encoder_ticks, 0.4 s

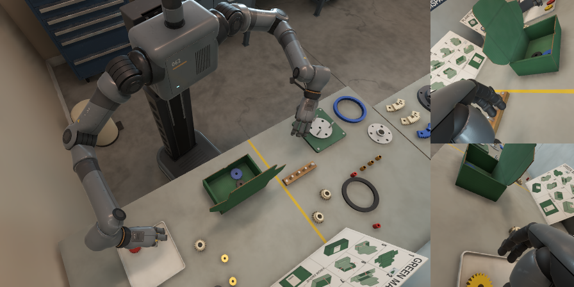R joints -13 53 16 99 87 -75 -59, 431 -478 929, 0 2 -100, 64 77 1, 66, tips 17 5 124, 27 88 125, 6 88 124, -13 40 66. L joints 6 69 -13 122 82 -60 -23, 495 262 1014, 2 -1 -100, -56 83 -1, 75, tips 17 -1 124, 28 -93 125, 6 -93 124, -17 -93 121. Torso joints 762. Base. Camera 672 -392 1892, -34 33 -88, 67 74 2
1902,2650,2229,3172,3034,1191,1381,66,17,5,124,27,88,125,6,88,124,-13,40,66,2113,2831,1904,3437,2980,1366,1788,75,17,-1,124,28,-93,125,6,-93,124,-17,-93,121,762,0,0,2048

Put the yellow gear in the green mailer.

1907,2648,2222,3156,3030,1196,1370,66,17,5,124,27,88,125,6,88,124,-13,41,66,2114,2831,1903,3437,2980,1366,1789,75,17,-1,124,28,-93,125,6,-93,124,-17,-93,121,762,0,0,2048
